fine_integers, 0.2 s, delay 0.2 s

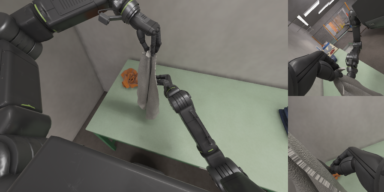R 531 91 1163, 29 88 -38, 95 -31 0, 0, tips 12 35 105, 19 42 105, 4 43 106, -10 38 102, -23 40 91. L 469 101 1352, -5 -26 -97, 16 95 -26, 2, tips 15 -29 106, 18 -44 106, 4 -43 106, -11 -39 103, -23 -40 92. Base. Head 17 54. Camera 124 23 1585, 55 17 -81, 29 -96 0
53145,9090,116340,-17555,-12796,-11835,0,1192,3487,10510,1873,4153,10536,404,4298,10633,-1030,3828,10248,-2278,3984,9128,46907,10117,135185,-2582,-30740,4071,159,1456,-2923,10557,1798,-4408,10609,394,-4275,10620,-1074,-3913,10318,-2296,-3974,9175,0,0,0,2986,9483

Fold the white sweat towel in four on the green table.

54323,7352,117149,-17557,-12791,-11836,0,1886,7441,7977,1432,1921,9277,401,3052,9955,-1030,3821,10248,-2269,3983,9126,46908,10113,135208,-2595,-30745,4045,0,1876,-7118,8028,1498,-1923,9284,429,-2919,9834,-1032,-3773,10244,-2298,-4020,9170,-6,-5,-1,2982,9483
